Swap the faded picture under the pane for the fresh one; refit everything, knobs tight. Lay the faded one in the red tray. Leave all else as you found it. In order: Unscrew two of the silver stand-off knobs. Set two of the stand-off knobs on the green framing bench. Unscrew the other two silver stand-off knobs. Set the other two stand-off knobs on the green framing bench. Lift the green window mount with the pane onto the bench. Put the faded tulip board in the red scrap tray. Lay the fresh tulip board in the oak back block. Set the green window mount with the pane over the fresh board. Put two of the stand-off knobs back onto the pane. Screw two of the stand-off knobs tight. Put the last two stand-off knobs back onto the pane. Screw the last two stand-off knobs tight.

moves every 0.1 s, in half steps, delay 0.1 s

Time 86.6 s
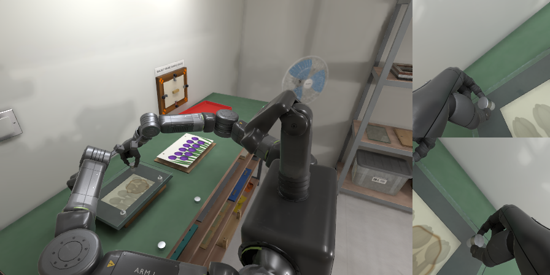C530 R425645441501600509401500512010t517530624i516563625m507545563r490542556l478541551e525604456 L402645396501600503593500462009t515470624i515437625m507455562r490457556l478458551e445602308

R508498498516394505500 L504494495521394500500
R508498498512396505500t500515495r499501499 L506496494517396502500e520494575
R507498501508400507500 L507494496514400504500e527494583
R507496501505408504500 L508492498510406506500e534496588
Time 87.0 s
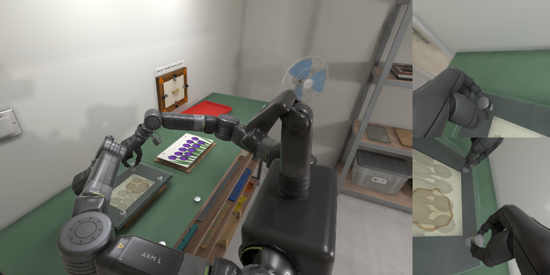C530 R425644441488598517418500443010t517530624i516563625m507545563r490542556l478541551e525609457 L402645396494598517594500534009t514470624i515437625m507455562r490457556l478458551e448600319

R505498502504420503500t499510497i501489497 L506494499506420506500t502489497i502510497
R504496500501448502500t499503499i500496499 L506492499502450504500t501497499i501503499
R504496500501474502500t500499500i500501500 L505494497501474502500t500501500i500499500
Rt500498500 Lt500502500
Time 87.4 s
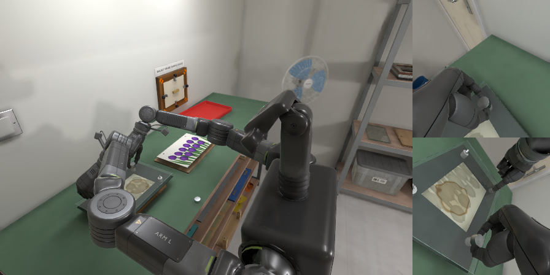C530 R425645441478597509458499409010t517529624i515564626m507545563r490543556l478541551e518611451 L402645397482597515564501577010t514470624i516436625m507455562r490457556l478458551e454600334

R504496498502504499500t500498500i501501500 L503496496500504500500t500501500i499499500
R503498496502532499500t500497500i501501500 L501500497498534496500t500502500i500499500
R500498496501562497500t499496500i500504499m500499502r500499502l500500502e540498540 L498500496497562495500t500504500i500497500
R500498496498584496500i499505499m500498506r500498504 L498498496493584495500i500497500
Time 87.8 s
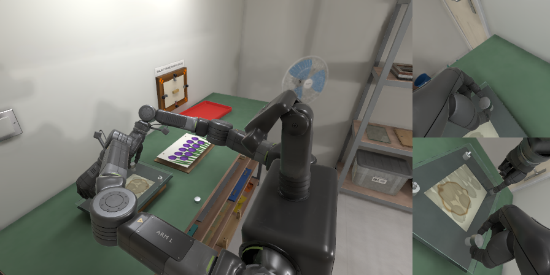C530 R425644441479597511454500411014t517527624i516567626m507545563r490543556l478541551e519611451 L402644397482597515567501574014t514473624i515433625m507455562r490457556l478458551e453600333

R499496494495592496500t498498501i499503500m500498507r500499503l501498505 L498496496490594494500i500498500m500500502r500501501l500501501e473494419
R498498496491598496500m500499507r500499506l501499503 L497496499486598494500t501501500m500501506r500503503l500500503
R496496497486600496500m500500505l501498504 L497498499482598496500m500502507r500502506l500501504
R497498499482602496500m500500502r500500504e492486493 L499498503479602500500i500499500m500501507e491504450
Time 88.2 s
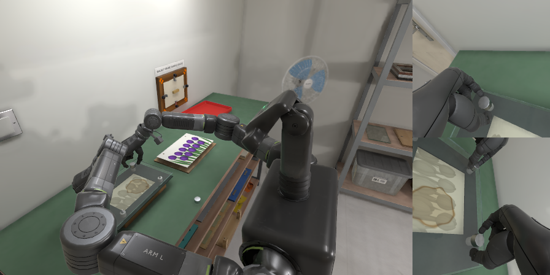C530 R425644441491598518412501453019t516523625i515571625m507543570r490541561l478540556e526607458 L402644396496599515598500522018t514476624i515431625m507456565r490459557l478459552e447599317

R498496501477610499500m500500502r500500502l501499502 L501498502478608505500m500500502r500500503l501502504
R501496502475614504500m500501502r500500502l500500502 L504496503476614511500m500500502r500500502
R502494504475614509500 L505498502478614514500m500500502r500500502l501501503
R503496501477612512500 L505496502482610517500r500500502l500500502e495516478
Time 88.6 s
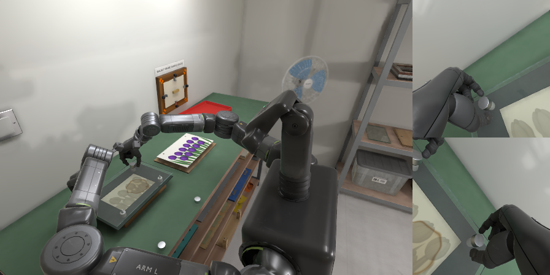C530 R425644441501600505403500524019t515523625i515571626m507543573r490540565l479539559e524604456 L402644397500600500587500451018t515476624i515429625m507457571r490460563l479461557e445600308

R505498502479610516500 L506498499485608519500m500500502r500500502
R504498500484604517500 L505498497491604521500m499499502r500500502l500500501
R506498499489600517500e460496456 L504498495496600518500
R505498497493600517500e456488444 L503500494499600514500
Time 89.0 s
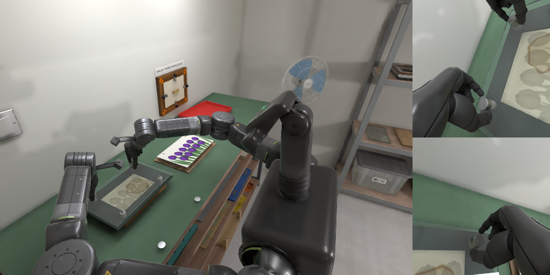C530 R425644441490599494444500583019t515523625i515571626m507544574r490540566l478539560e519604451 L403644397484599495532500405018t515476624i515429625m506457573r490460565l479461559e444604303

R505498497497598515500t500504500i500496500 L503498494500598509500t501498500i500503500
R504498495499592512500t500507500i500494500 L503498496501594506500t501496500i500505500
R504500495499580507500i500494500 L502498499502580504500t500496500i500505500
R504498498502550504500t499506500i500494500 L502498499501550502500t500496500i500505500
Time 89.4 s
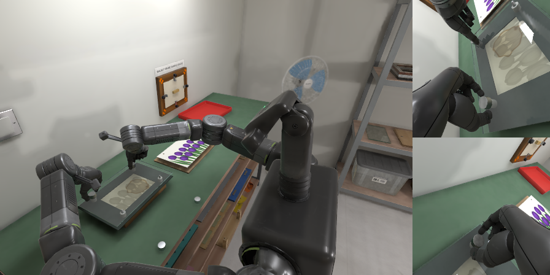C530 R425644441478597502508500600014t515527625i515568626m507544574r490541566l478539560e510603439 L402644396478597508467500406016t515474624i515431626m506456574r490460566l479461560e445610308

R504498500t500502499i500498499 L504496498t500497500i500501500
Rt501508498i501492498m500500499r500500499l501500499 Lt500497500
Rt502514496i502487496m500500497r500500497l501500497 L504496500499500503500t499500500i500503499
Rt502518494i502484495 Lt501495499i501510498m500500499r500500499l500500499
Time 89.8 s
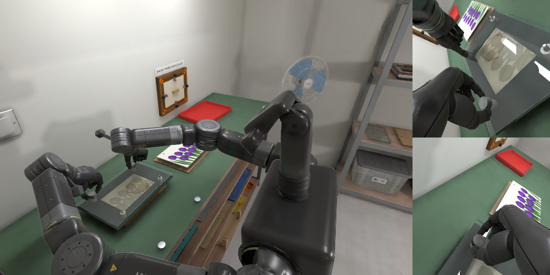C530 R425644441477597507530500595011t515529625i515565625m507544574r490541565l479539559e506603432 L402644396480597513447501415011t515471624i515433626m506456574r490460566l479461560e445610314

Rm500500497r500500497l501500497 Lt502489497i502515496m500500497r500500497l500500497
R504496500499484498500t502512497i502489497m500500497r500500497l501501497 L504498500500484500500t502485495i502517495l501500497
R504496503498456496500t501508498i501493498m500500497e527492547 L504500500499456498500m500500497r500500497e493496461
R502496504499428494500m500500497r500501497l500500498 L504500503498428496500t501485495m500500497r500500497l501499498
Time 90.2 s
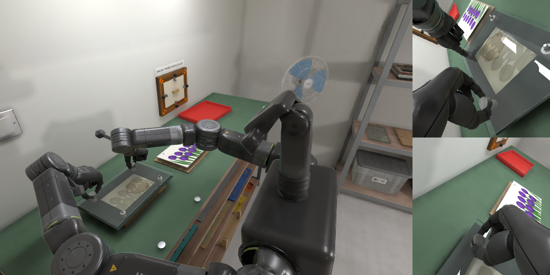C530 R425645441478597507527500596009t515530624i515564625m507544570r490540561l479539555e506603433 L402644396479597512450500414009t515470624i515436625m506456572r490460563l479461557e445610313

R502496504500410491500m500500497l500501498 L504498503499410494500m500500497l500500498
R500496504501402486500t500510498i501491498m500500497r500501497e548500565 L502498504500402491500t502486496m500500497r500500497l500500498
R499496503505400484500t500512497i502489497m500500497l500501499 L499498503502400487500m500500497l500500498
R498496501509400484500t500514496i502488497m500500497r500501498l500501499e539500543 L499498503504398486500m500500497r500499497l500499498
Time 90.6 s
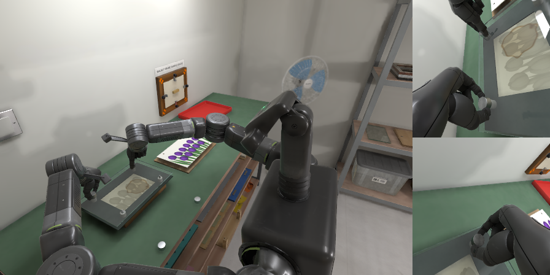C530 R425644441484599495471500596010t516530625i515564625m507544566r490541558l479540553e515602447 L403644397480598499503500400009t514470624i515436625m506456568r491460560l479461555e444607304

R497498499514396483500t499515495i502486496l500501499 L498498501509394484500e502488517
R498498496519390485500t499517495i502484495m499501498r500501499l500501499 L499498498513388482500m500500497l500499498
R500498496523386488500 L498498496519386481500r499499499
R502498495525384491500e519512519 L500498496524384485500
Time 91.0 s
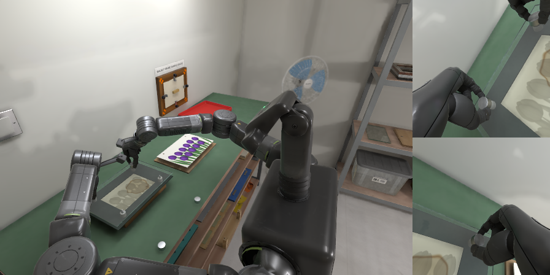C530 R425645441499600499416500554009t516531624i515564625m507545563r490542557l478542551e522603454 L402644397494600495567501426009t515470624i515436625m506456565r491459558l479459552e445603305

R502498495526388497500 L502498495525386491500m500499499r499499499l500499499
R504498495522392502500 L503498494525390496500
R505498497518394504500 L504498495522394499500e513494559
R506498499513394507500 L506500494519396501500r500499499e519488569
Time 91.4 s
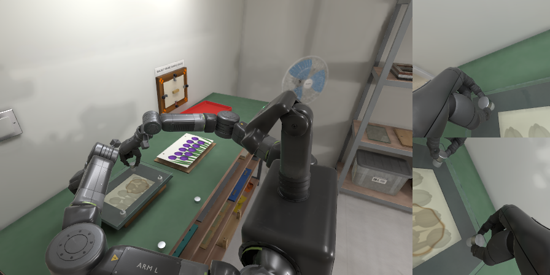C530 R425644441499599514401500489009t516531625i515564625m506545562r490543556l478542551e526606458 L402644397500600508599501485009t515470624i515436625m506455563r490458557l478459551e446602312

R506498499511396508500 L507498496516398505500e525492580
R504498500506404506500 L506498499512406505500e530500586
R504498500504416503500t499514496i502486496 L506498499507416505500t500488497i502514496
R504496500501440502500t500506499i501494499 L506498499504440503500t500495499i501506499
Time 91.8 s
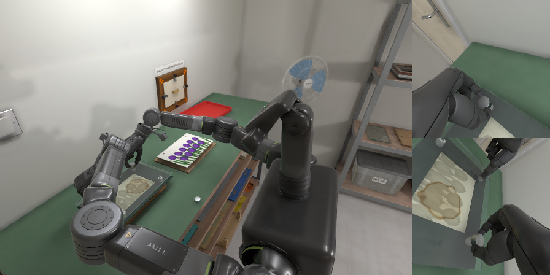C530 R426644441484597515431500428009t516531625i515564625m506545562r490543556l478542551e523611455 L402644396489598517585500552009t516470624i515436625m506455563r490458556l478458551e450600326

R504496498501466502500t500499500i500501500 L504498498501468502500t501500500i500499500
Rt500499500i500501500 L504498498t500501500i500499500
Rt499498500i500501500 Lt500502500i500499500
R501498497502524499500t500498500i500502500 L501498497499524498500t500502500i500499500
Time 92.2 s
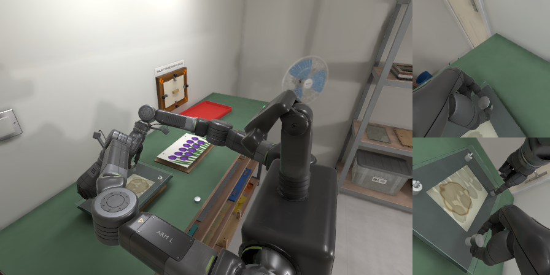C530 R426644441478597509461499408011t517529625i515566626m506545562r490543556l478542551e517610450 L402644397481597514561500579012t516471624i515434626m506455563r490457556l478458551e454601335

R501498497502554499500t500496500i500504500m500500501 L498498496498554496500t500504500i500497500
R501498497499580498500t499494500i500504500m500500502r500499504l500500503e545496546 L498496496495580496500t500503500i500497500e466490420
R499496494495592496500t499496500m500498507l501498505 L498496496491592496500m500501503r500502502l500501502
R497496495491598496500m500498508r500497504l501497504 L499496498488596495500t500501500m500501506r500501503l500501503
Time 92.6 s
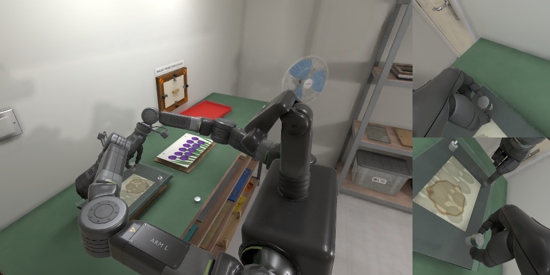C530 R426645441483597515435501424018t516525625i515570626m506545563r490542557l478542552e523611456 L402644397488598517582500557017t515475624i515431626m506455563r490457556l478458551e450601326

R498498496488600495500m500499507r500499505l500498504 L497498499484598495500t500501500m500500506r500501507l501502506
R497498499484602495500m500500505r500499505l500499504 L496498502480602497500m500499505r500501506l500501504e488502448
R498496501478606498500m500500502r500501503l500500503e486490487 L499498503477606503500t500501500m500499504l500500503
R499496503476612502500m500501502r500500502 L504496503475612509500m500500502r500500502l500500502
